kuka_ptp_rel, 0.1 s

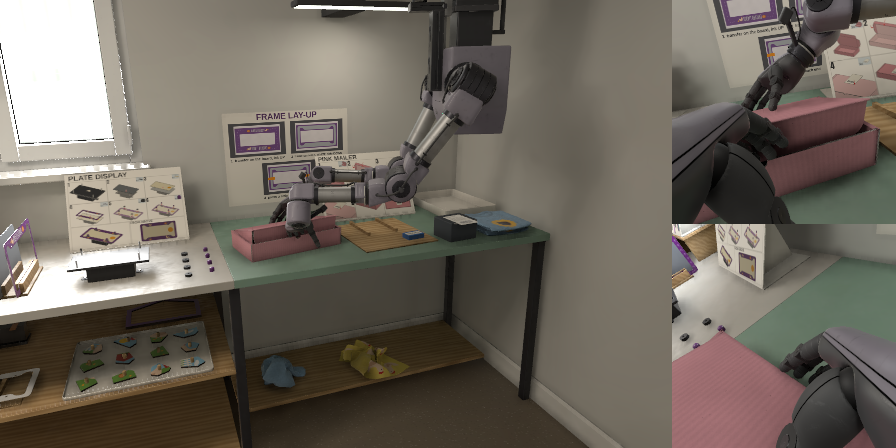R joints 19 -1 74 23 -51 46, 632 -172 78, 22 75 -62, 83 -48 -29, 96, tips 16 -13 122, 25 99 126, 5 104 125, -16 105 121, -39 99 105. L joints 29 -7 60 53 -84 -52, 520 10 73, -32 -45 -83, -50 83 -26, 89, tips 15 6 124, 25 -100 125, 5 -96 126, -16 -100 121, -38 -96 106. Torso joints 589. Base. Camera 419 1666 610, 1 -96 -29, -100 0 -2

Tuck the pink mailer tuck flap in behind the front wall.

R: GRIP(84.6)
L: PTP_REL {A1 0.04, A2 -0.01, A3 -0.06, A4 0.00, A5 0.03, A6 -0.02}
L: GRIP(95.8)
L: SET_ring({ring_x 0.0, ring_y 1.0, ring_z 0.0})
